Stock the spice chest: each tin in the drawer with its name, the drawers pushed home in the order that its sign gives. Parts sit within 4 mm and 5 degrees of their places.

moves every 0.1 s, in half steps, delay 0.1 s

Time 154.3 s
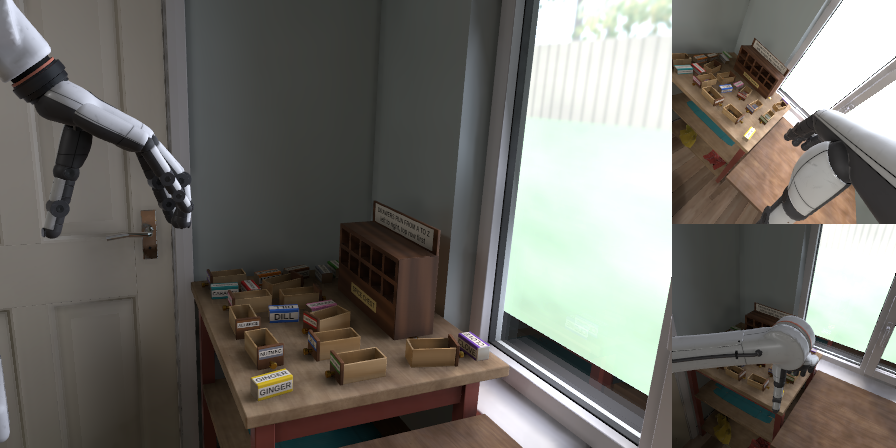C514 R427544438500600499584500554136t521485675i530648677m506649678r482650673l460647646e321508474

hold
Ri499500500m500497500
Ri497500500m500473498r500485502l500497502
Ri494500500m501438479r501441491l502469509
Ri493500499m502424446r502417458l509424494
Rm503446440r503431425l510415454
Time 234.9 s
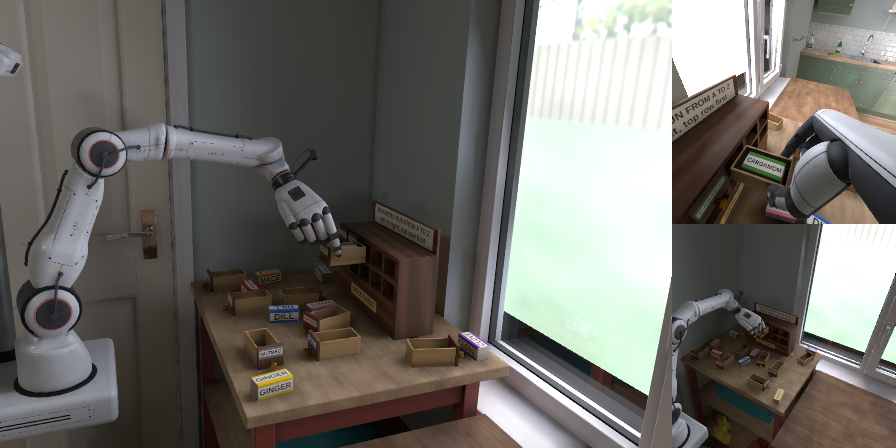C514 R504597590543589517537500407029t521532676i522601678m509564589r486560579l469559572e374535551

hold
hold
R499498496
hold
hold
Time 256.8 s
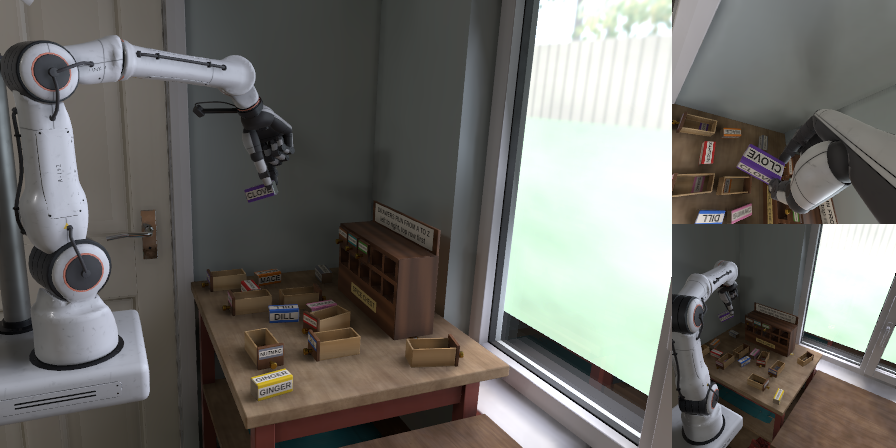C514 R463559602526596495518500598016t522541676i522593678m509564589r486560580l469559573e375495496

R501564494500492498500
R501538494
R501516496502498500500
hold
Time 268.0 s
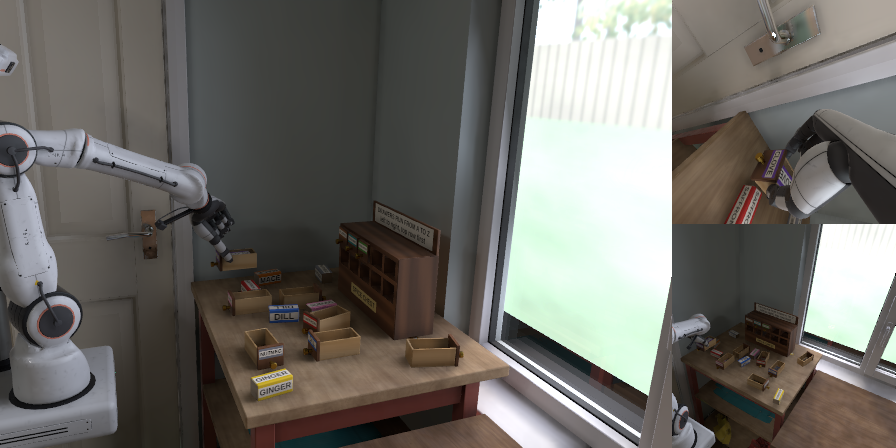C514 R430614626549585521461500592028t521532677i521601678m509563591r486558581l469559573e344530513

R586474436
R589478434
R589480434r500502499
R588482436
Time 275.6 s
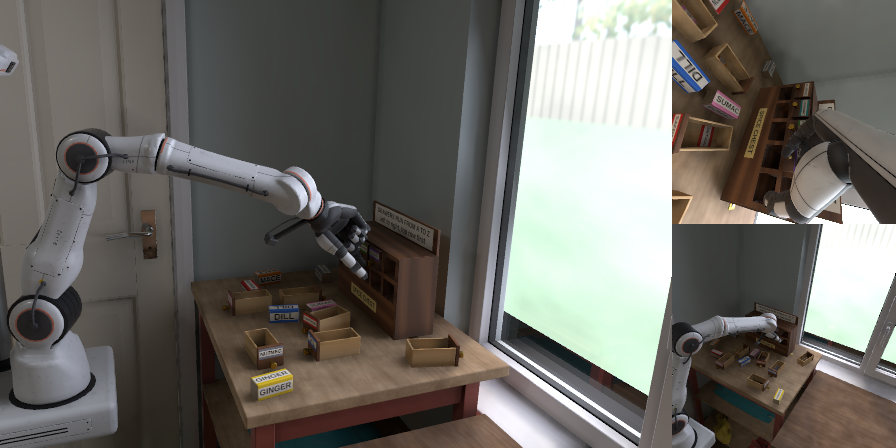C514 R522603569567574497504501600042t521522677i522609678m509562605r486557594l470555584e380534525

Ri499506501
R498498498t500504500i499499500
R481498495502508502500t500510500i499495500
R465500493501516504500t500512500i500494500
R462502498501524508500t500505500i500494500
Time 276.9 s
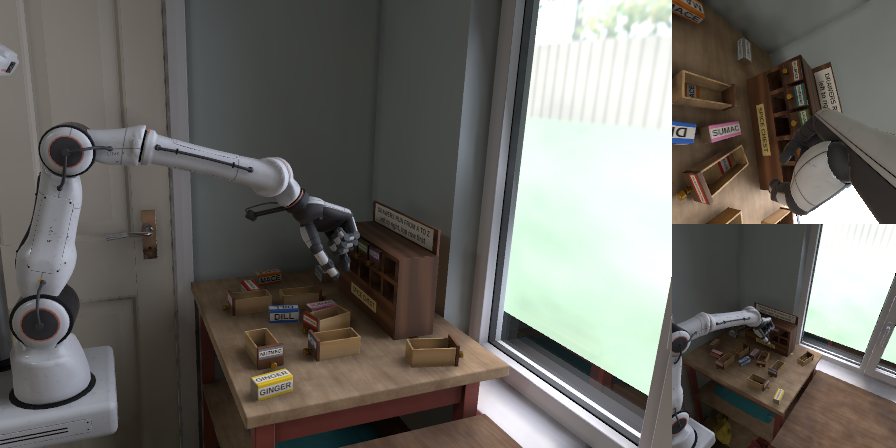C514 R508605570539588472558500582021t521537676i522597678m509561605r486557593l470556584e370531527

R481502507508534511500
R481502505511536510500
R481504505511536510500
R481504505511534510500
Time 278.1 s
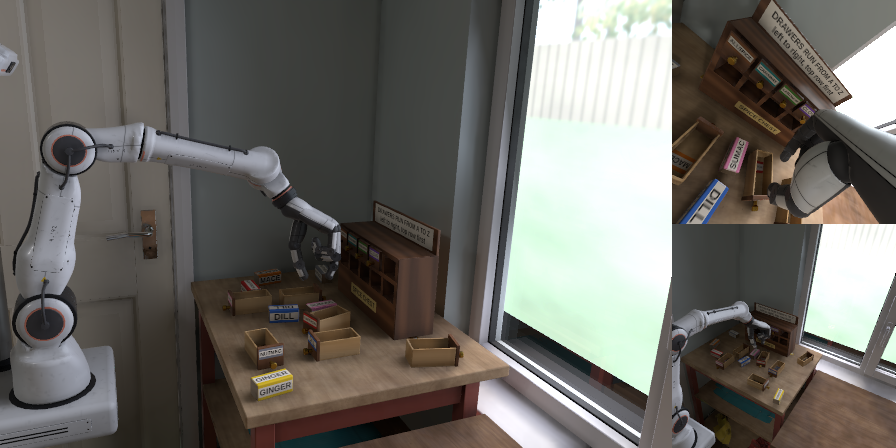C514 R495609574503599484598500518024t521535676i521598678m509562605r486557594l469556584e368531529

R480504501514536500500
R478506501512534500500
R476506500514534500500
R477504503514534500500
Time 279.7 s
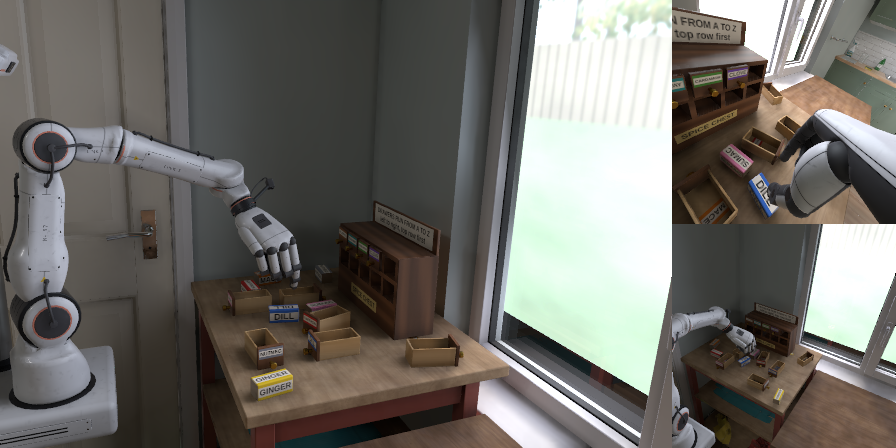C514 R475615578522596518563500422024t521535676i521598678m509562605r486557594l469556584e358530526

R473508506508536489500
R474512508506534489500
R475516506506534489500
R475522506506534489500
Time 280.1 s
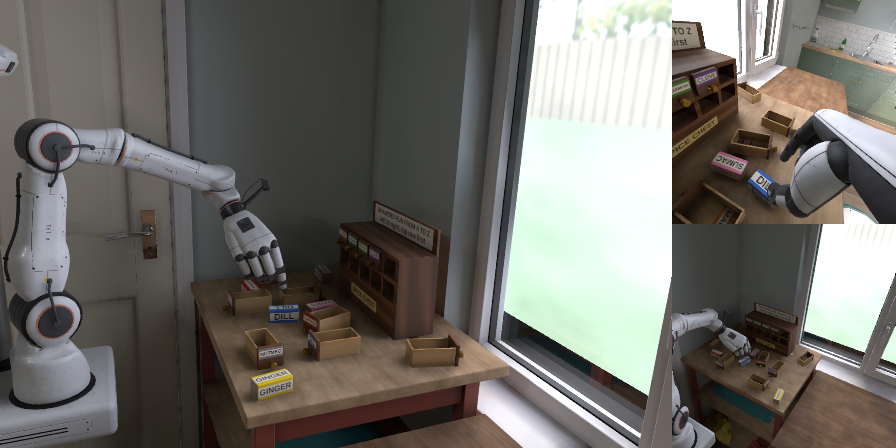C514 R469618580537592515537500407024t521535676i521598678m509562605r486557594l469556584e359530529

R477528507504532488500
R483534506501526492500
R491534503503516494500
R498522500
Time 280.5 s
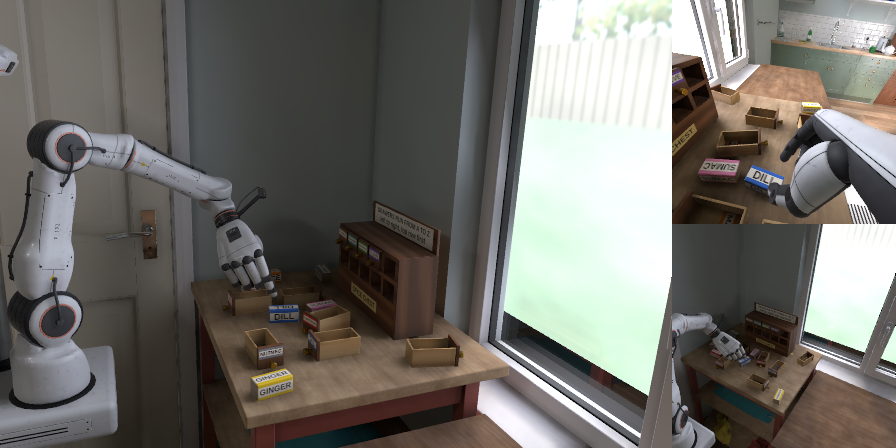C514 R466624581546588509519500402024t521535676i521598678m509562605r486557594l469556584e362531533

R498506498500502500500
R498498498500500502500
hold
hold
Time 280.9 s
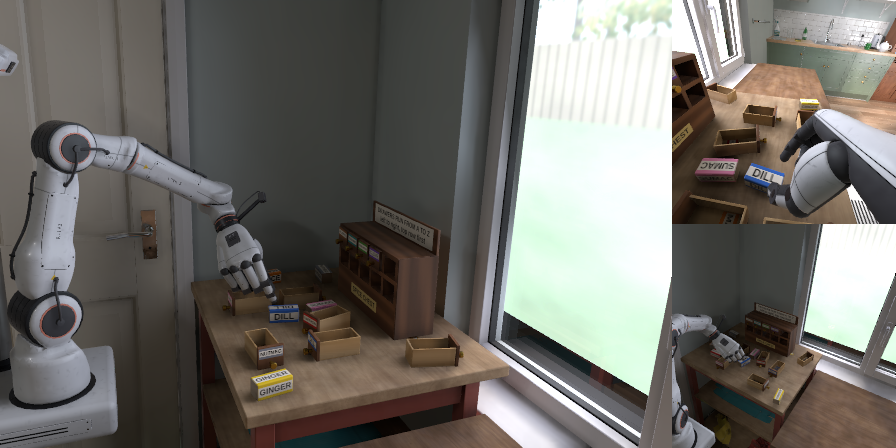C514 R466625581546588509518501402024t521535676i521598678m509562605r486557594l469556584e363531535

R498516498
R496532497
R496536497498498500500
R496528497
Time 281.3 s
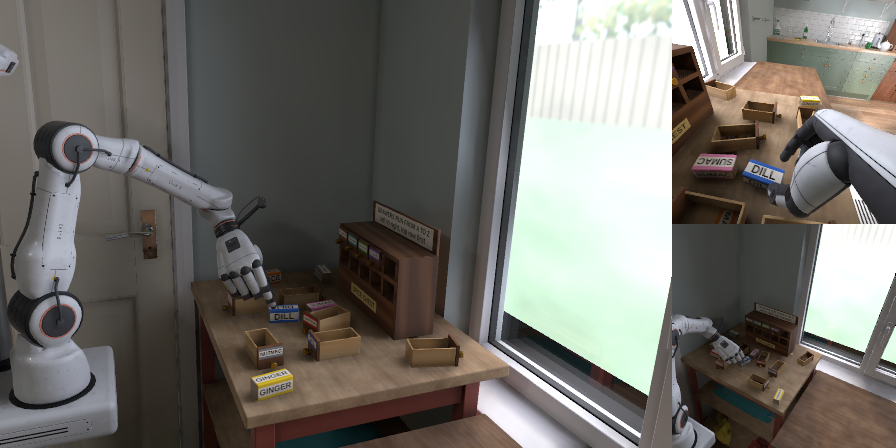C514 R465630581546588509518501402024t521535676i521598678m509562605r486557594l469556584e364531536

R498526498
R498522498
R498512498
hold
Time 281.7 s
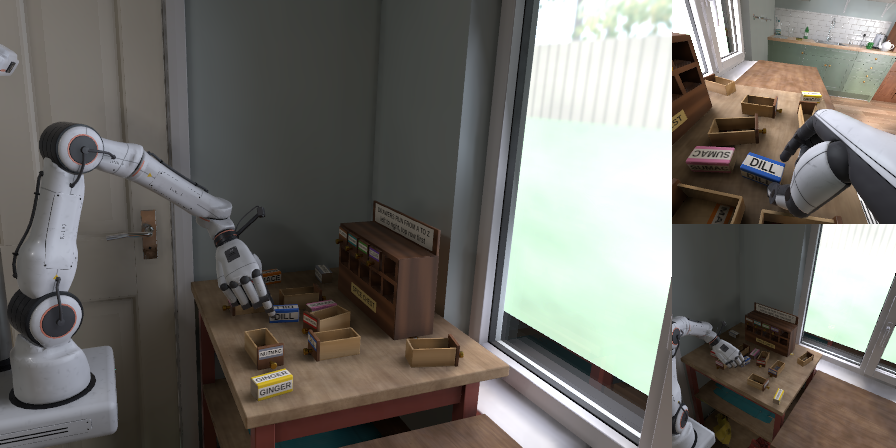C514 R465636581546588509518500402024t521535676i521598678m509562605r486557594l469556584e366532538

hold
R500498498
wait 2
Rt500504501i500493500
hold
Rt500505500i500493499
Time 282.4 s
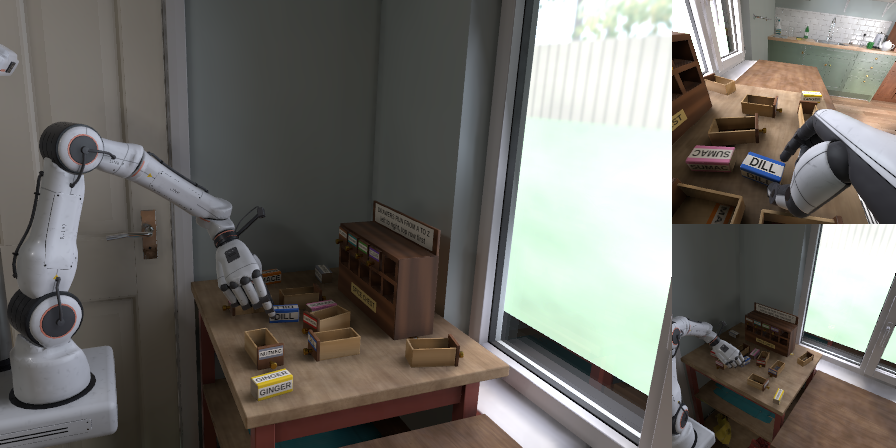C514 R465636581546588509518500402023t521535676i521597679m509562605r486557594l469556584e366532538

Rt500506500i501493500
Rt500505499i500494499r500500499
Rt500510497i501489497m500500496r500500496l501500497
Rt501515496i502484495m500499495
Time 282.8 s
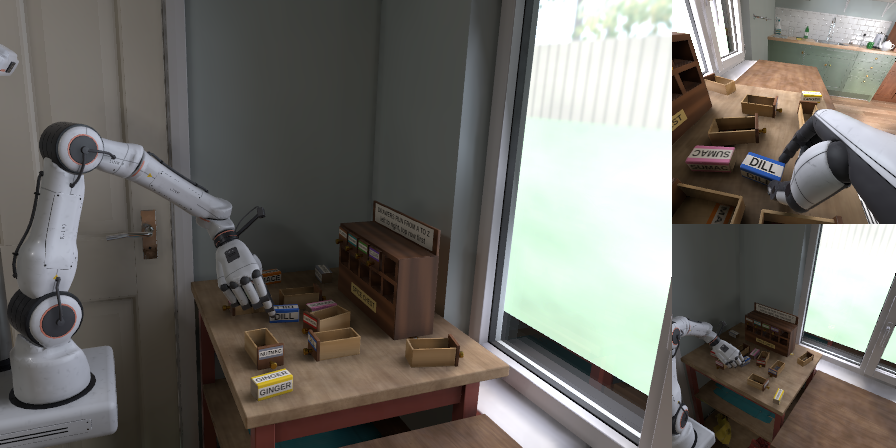C514 R465636581546588509518500402017t521538677i522592679m509562605r486557594l469556584e366532538

Rt501516495m500500495r500500496l501501496
R500486498t501516496m500500495r500500496l501501496
R501460496m500500495r500500496
R502436486m500500496r500501496l500501497
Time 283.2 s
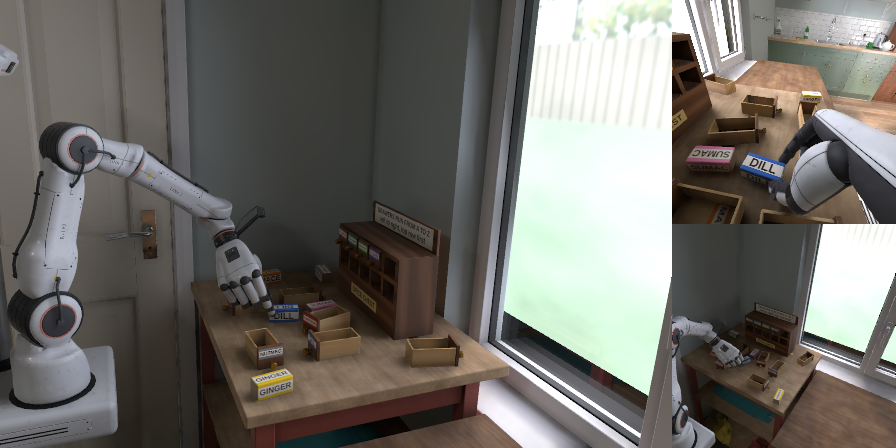C514 R465635581546588509518500402016t521539676i522591678m509562599r486557589l470557580e366532538

R507420469499498504500m500500496r500501496l500501497
R514422447499494508500m500500496r499501496l500501497
R520438424498492512500m500500496r499501496l500501497
R528462411498492514500m500501496r499501497l500501497
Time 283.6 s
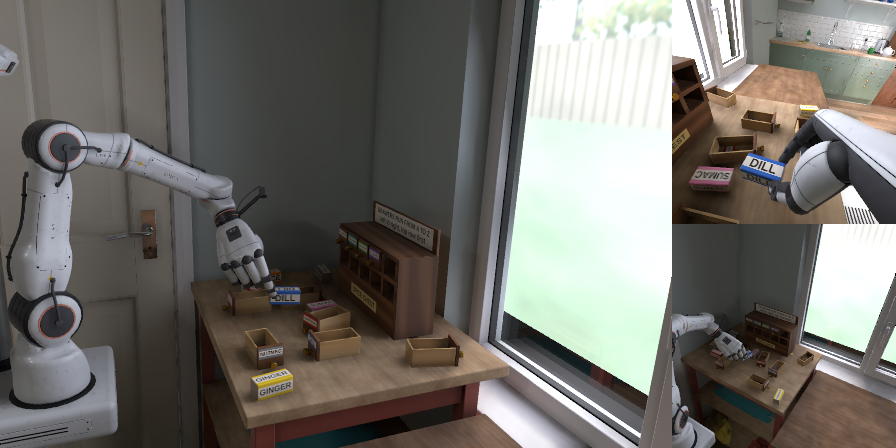C514 R467618572542590510522500402016t521539676i522591678m509562593r486558583l470558575e358530527

R540472409496492512500
R553476415494492511500m500502498r500502498
R566478423494492511500
R577482433494492511500
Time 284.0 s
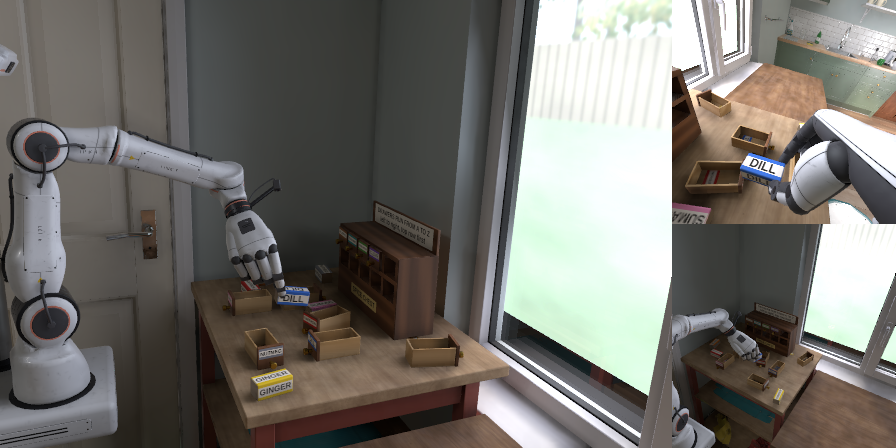C514 R475612555533594510528501404017t521539676i522591678m509563590r486559580l469559573e356530524

R584484440494492511500
R585490446495492509500
R582502454495494507500
R564516465495496503500
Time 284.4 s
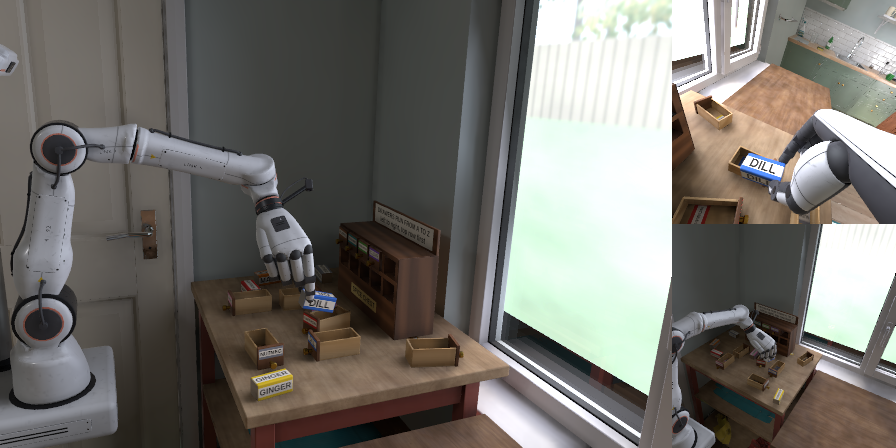C514 R492609542522597509534501406017t521539676i522591678m509564589r486560580l469559572e367531528

R535530481498498502500
R513526492
R502514498
hold
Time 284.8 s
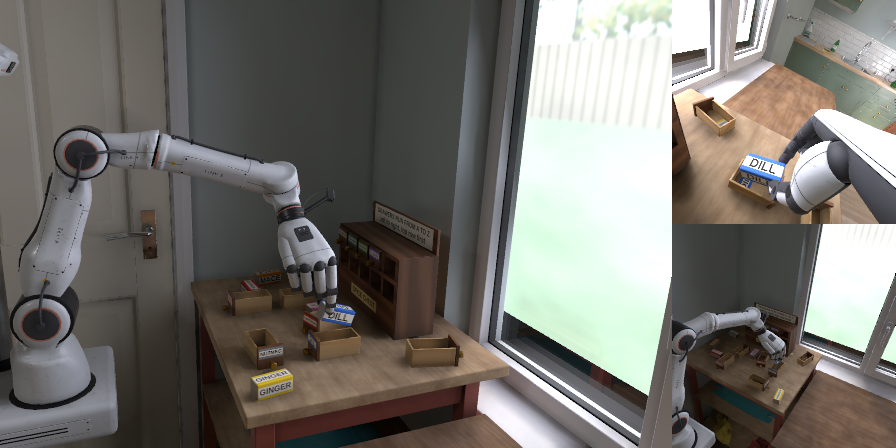C514 R501614537518598508536501407017t521539676i522591678m509564589r486560580l469559572e376533529

hold
hold
R500518500498498498500
R500538500
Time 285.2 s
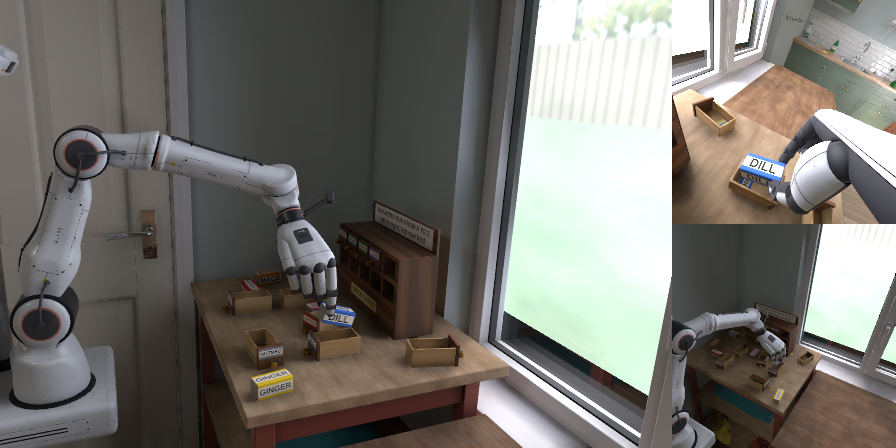C514 R501615537519598508536500407017t521539676i522591678m509564589r486560580l469559572e376533529

R498550500
R498546500
R498536500
R498524500
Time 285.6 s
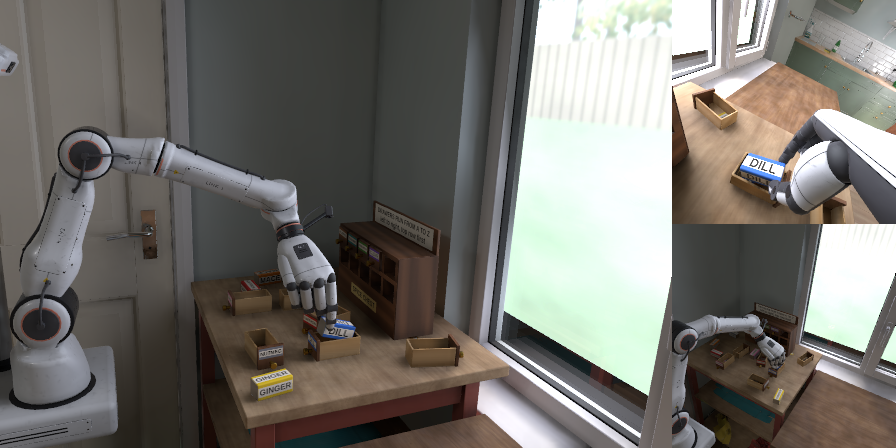C514 R502625537520598507537499407017t521539676i522591678m509564589r486560580l469559572e378534530

R500518500
R504512501
R502506500
Rt502516497r499501499
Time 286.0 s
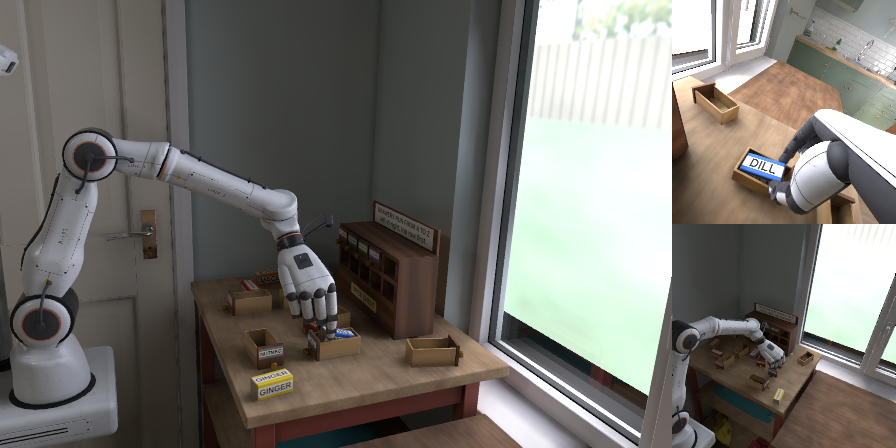C514 R502629537520598507537499407017t521539676i522591678m509564589r486560580l469559572e379534531

hold
hold
Rt502512497i502489497
R498496498t500504499i500496499
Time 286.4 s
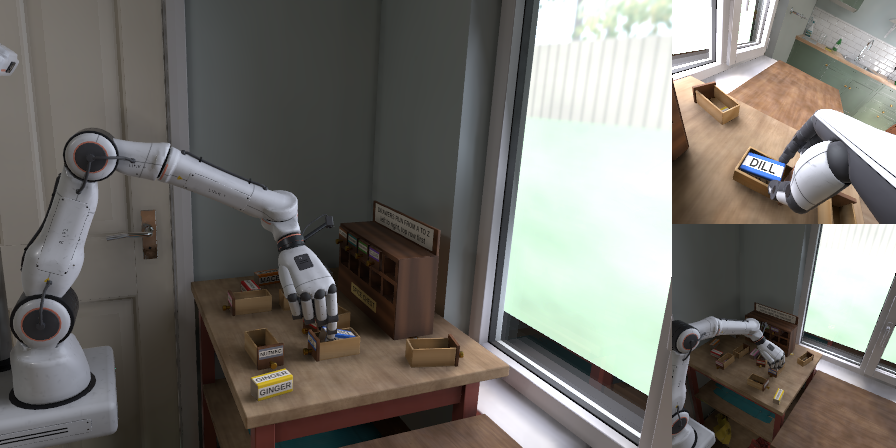C514 R502630537520598507537499407017t521539677i521591678m509564589r485561579l469559572e380534531

Rt500499500i500501500
Rt500499500i500501500
Rt500498500i500501500
Rt500498500i500502500
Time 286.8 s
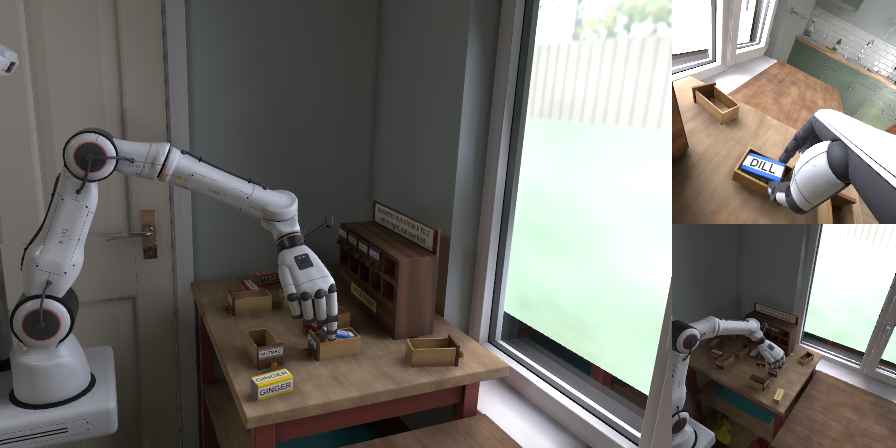C514 R502629537520598507537499407020t521537677i521593679m509564589r485561579l469559572e379534531

Rt500495500i500507500m500499502r500499502l500499502
R498498500500498498500t500490500i500511500m500500503
R492500497503500490500t500489500i500512500m500497511r500497508l501497507
R487500494507500481500t500494500m500497511r500498506l501499504
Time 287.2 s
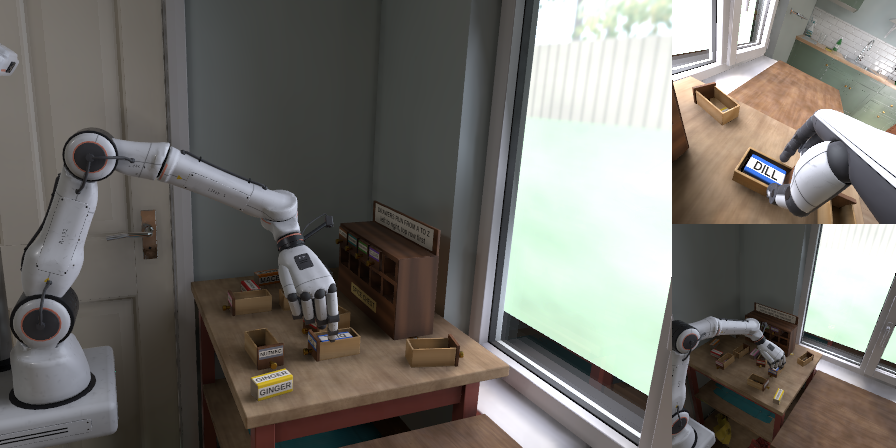C514 R502629537520598507537499407028t521532677i521600679m509563591r485560581l468558574e379534531

R483500493510500475500m499499510l502497505
R481500493512500475500m499501506r500500503l501498504
R484510496509500483500l501498504
R492518497503500490500r500500503
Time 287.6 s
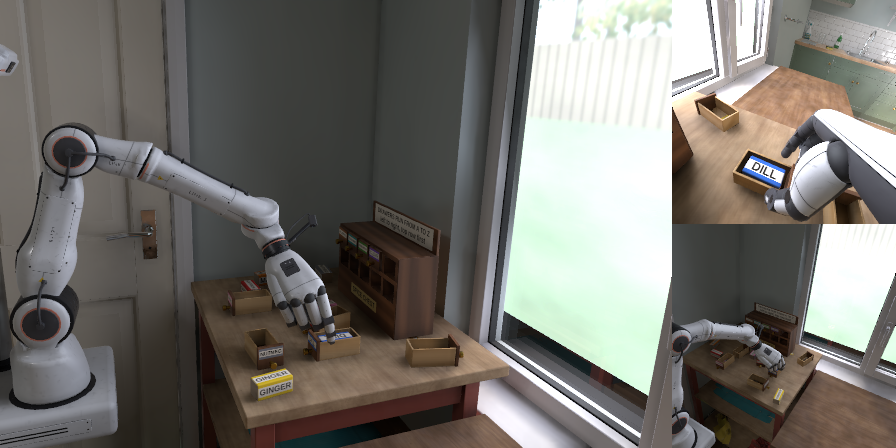C514 R500630536537592515537500407037t521526677i521608679m509561604r486558589l470555581e368531527

R496522497r500500503l501501502
R498520498r500500503
R498512500r500500503l500501502
R498504500
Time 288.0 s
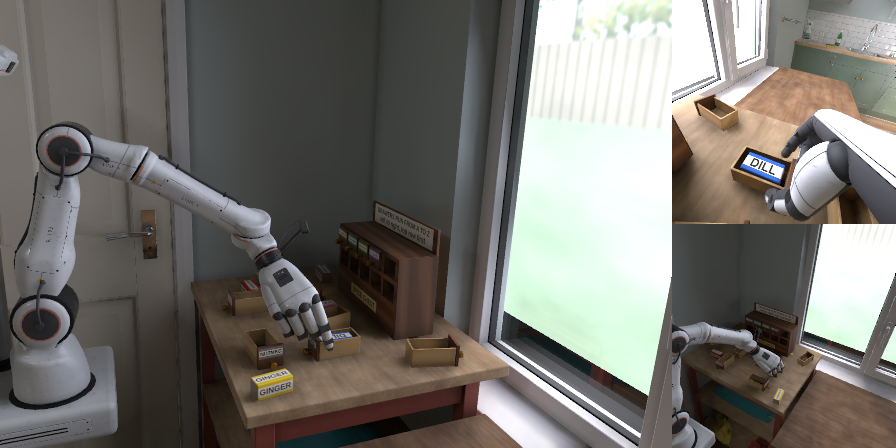C514 R499634536540590516537500407038t521526677i521608679m509562605r486558592l470555584e369531527

hold
hold
Rt500506500i500493500
hold
Rt500506500i500493500
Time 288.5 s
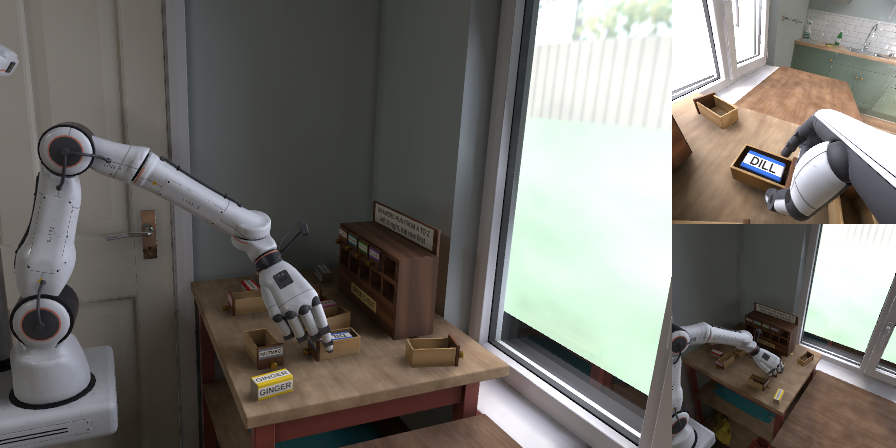C514 R499634536540591516537500407033t521529677i522604679m509562605r486558594l469555585e369531527

Rt500501499i500497499
Rt501511498i501488498m500500499r500500498l501500498
Rt501521496i502478495m500500496r500500496l501501496
Rt502529493i503471492m500500495r500500496
Rm500500495r500500496l501501496
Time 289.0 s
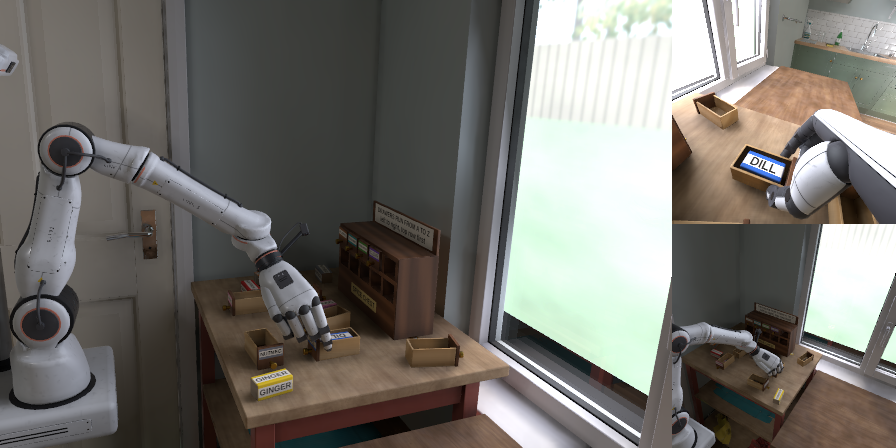C514 R499635536539591516537500407029t521531677i522600678m509562602r486558591l470556582e369531527

R498488500503500496500t503529493i504472492m500500496r500500496l501501496
R498470498503500494500m500500496r500501496
R502450502503500494500m500500496r500501496l500501497
R508438515t502529493m500500496r500501496l500501497
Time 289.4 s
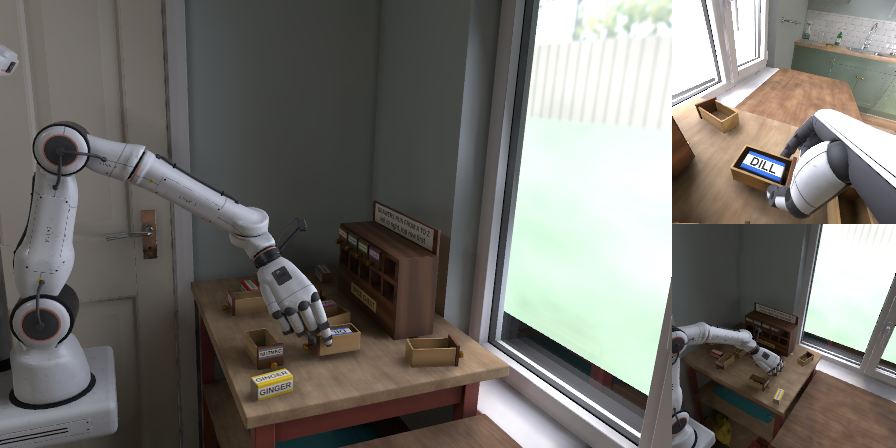C514 R499630536542589517537500407028t521531677i522600678m509562596r486558586l470557578e367531527

R518430529m500500496r500501496l500501497
R528424541m500500496r500501496l500501497
R533422549500500500500
R535420552t503529493m500502498r499502498l500501498
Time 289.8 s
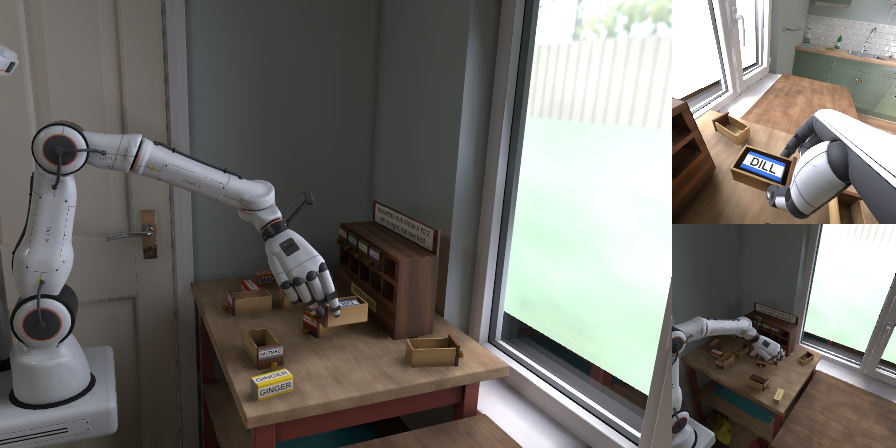C514 R505612545542589517537500407028t521531677i522600678m509562591r486559581l469559573e368531528

R535426550
R540434546
R539450538
R534468527
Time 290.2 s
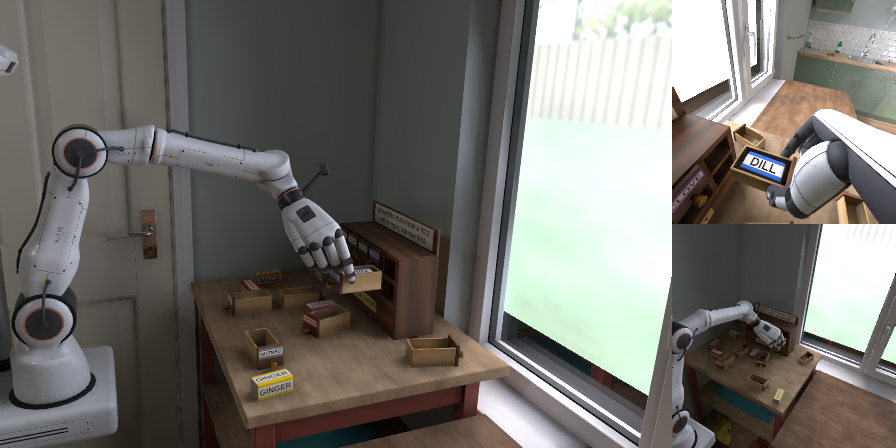C514 R514598555542589516537500407029t521531677i522600678m509564590r485561580l469560572e376533532

R522484515
R509492505
R500496498
hold
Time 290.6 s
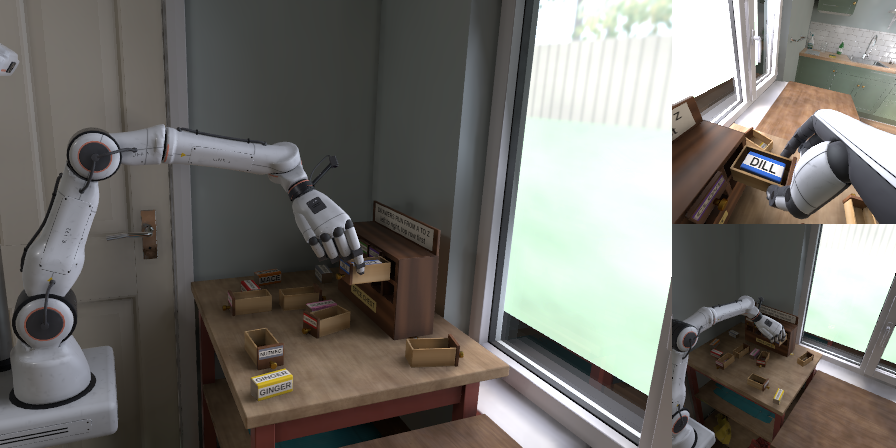C514 R517597558542589517537500407029t521531677i522600678m509564590r485561580l469560572e379534534

hold
R500498500500502498500
R504498501500504498500
R508500503
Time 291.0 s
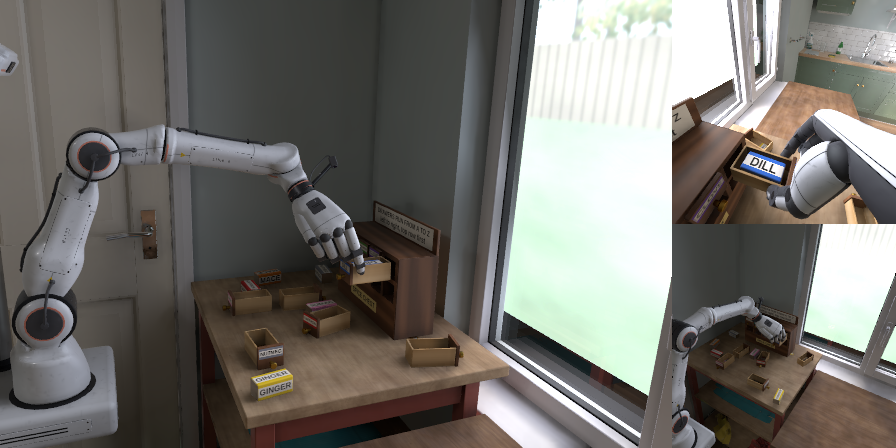C514 R517597558543589517536500407029t521531677i522600678m509564590r485561580l469560572e379534534

R510500501
R508498501
R508496501
R508496503
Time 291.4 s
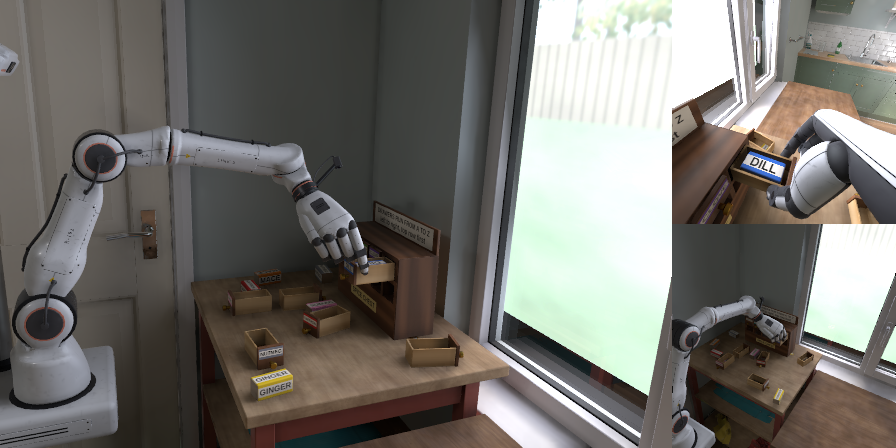C514 R519597558543589516535500406029t521531677i522600678m509564590r485561580l469560572e381535535

R508498503
R510498503500500500500
R510498503
R512498504t505529493m500500499
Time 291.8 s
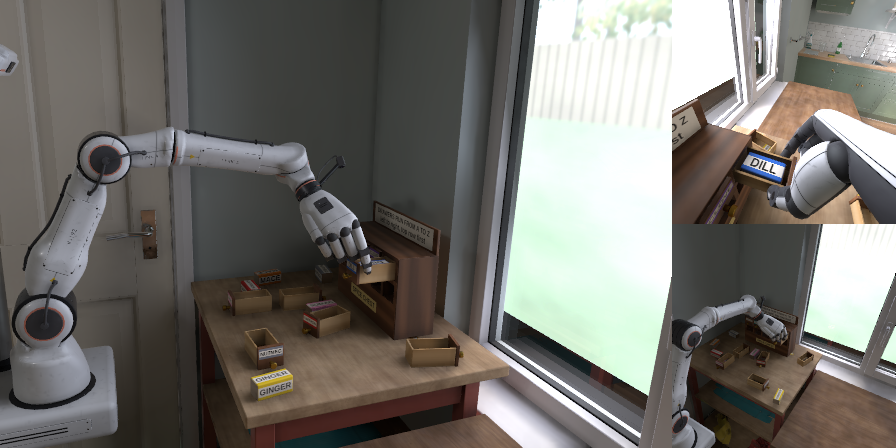C514 R521597559543589516535500406029t520532677i522600678m509564590r485561580l469560572e383536536

R512498504
R510500501
R510500501
R510498503
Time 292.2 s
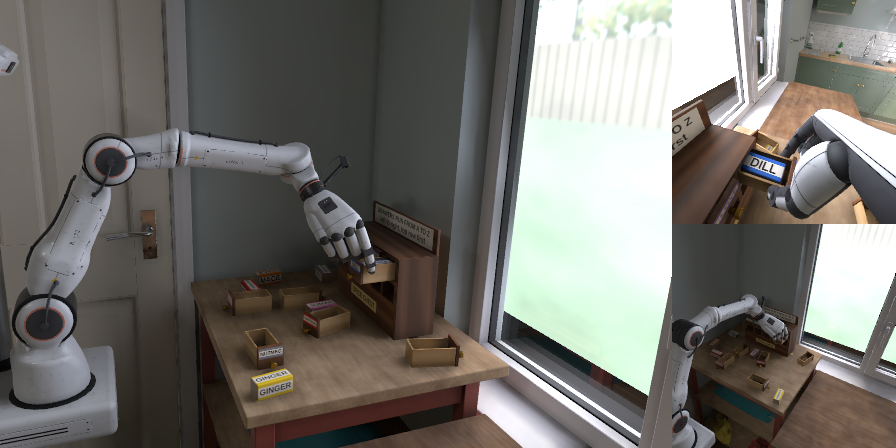C514 R524597560543589516535500406029t520531677i522600678m509564589r485561580l469560572e385537537

R510498503
R510498503
R512498502
R512500502
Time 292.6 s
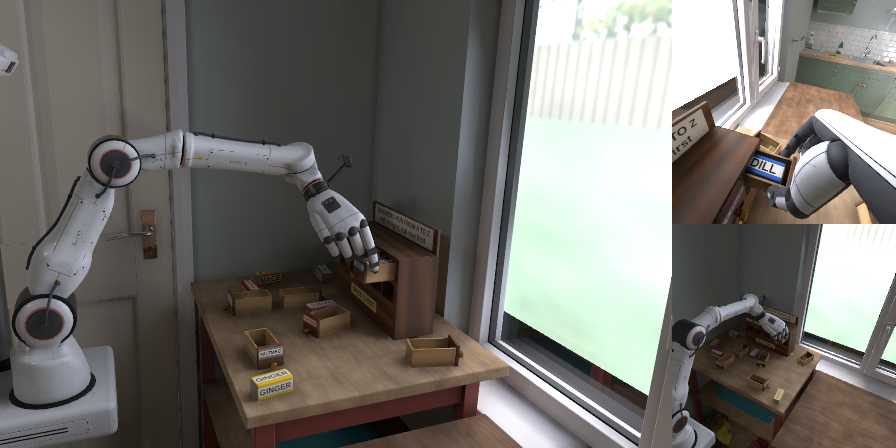C514 R526597561543589516535500406029t520531677i522600678m509564589r485561580l469560572e387538538

R510500503
R510498503
R512498504t506529493
R510500501
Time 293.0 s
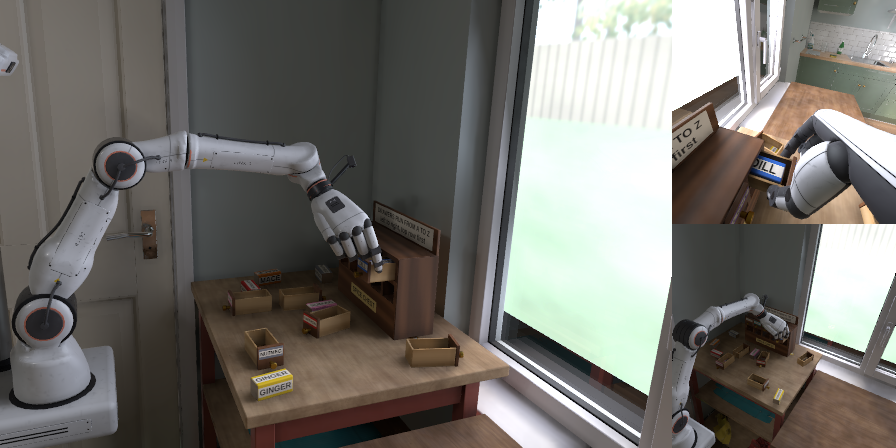C514 R528597562543589516535500406029t520531677i522600678m509564589r485561580l469560572e390539539

hold
R500498498
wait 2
R498498498t502515497i501486497
Rt499500500i500499500
Rt500499500i500501500
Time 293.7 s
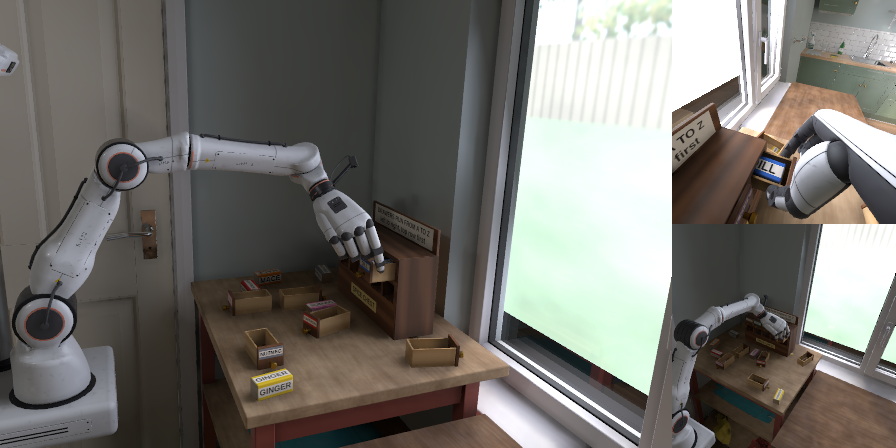C514 R529597562543589516535500407030t521531677i521600678m509564589r485561580l469560572e391540539

Rt500499500i500502500
Rt501499500
R494498497t501498500i501502500
R474500488500496500500t501493500i500508500m500499506r500499502l501498504
R450502480500492500500m500499508r500497509l500498504
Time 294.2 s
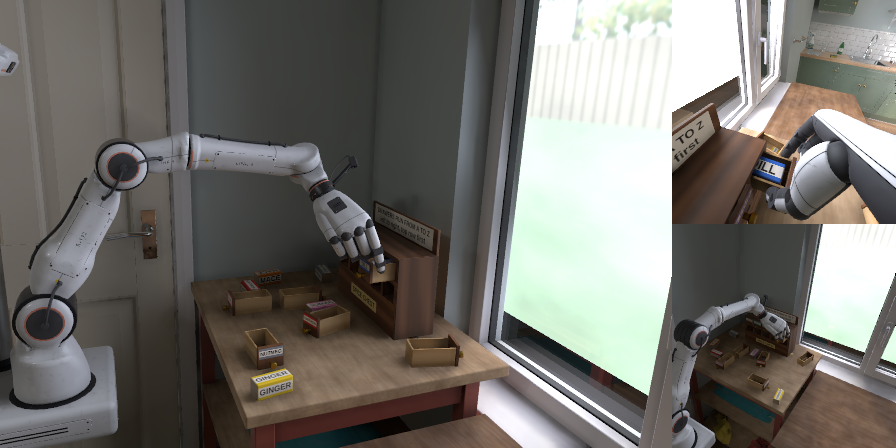C514 R529597562543589516535500406034t521528677i522603678m509564589r485561580l469560572e390540539

R434508482500484500500t500496500m500499508r500499507l501497508
R430516492500478500500m500500509r500499504l500499505
R437522505500474500500m500500508r500500503l501500504
R445522516500472502500m500500506r500500503l501500502
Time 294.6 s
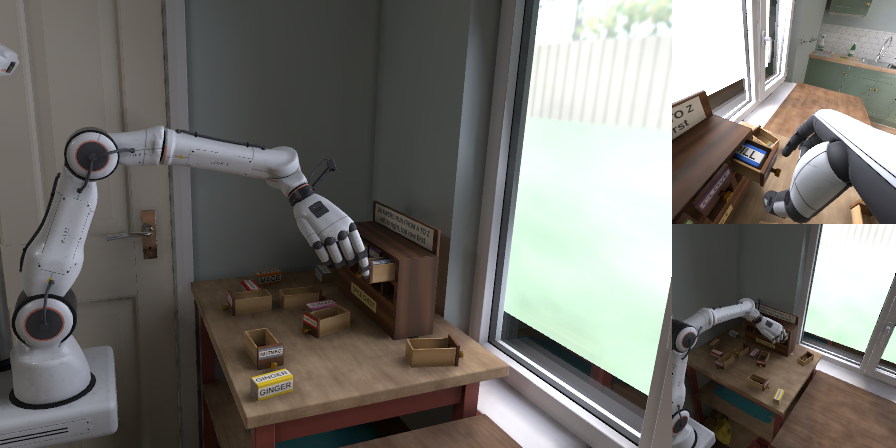C514 R516599560542589521546499411043t522522677i521610678m509562599r486559587l469556580e376533532

R464516521500478502500r500500503l501500502
R485506522502484502500r500500503l500500502
R503502519r500500503l500500502
R517498511500498500500r500499502
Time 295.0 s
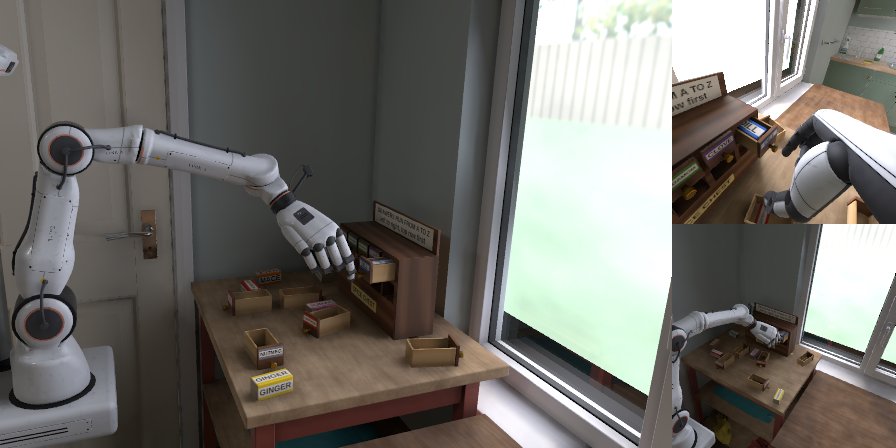C514 R508603564537589527560500420043t522522677i521610678m509562605r486558591l469556582e368531529

R527498508r500499502l501499501
R533496511l501499501
R544496515
R550496518
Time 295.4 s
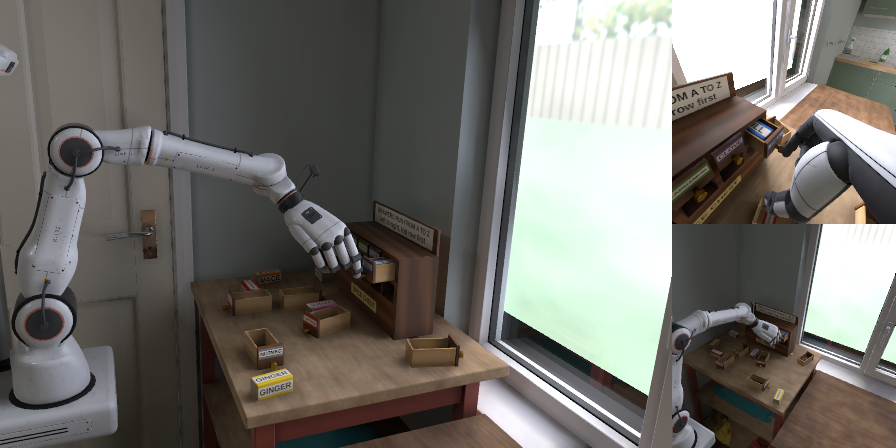C514 R513603567536589527561500421043t522522677i521609678m509562605r486557594l470556584e373532531

R542498514i501502500
R531496511
R521496507
R517498507
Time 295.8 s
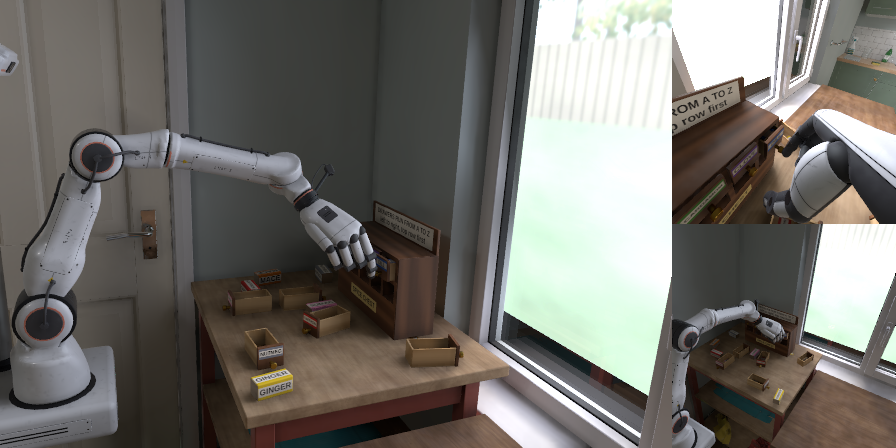C514 R522603570536589527561500420043t522522677i521609678m509562605r486557594l470555585e381535534

R512498504
Ri502503501
hold
hold
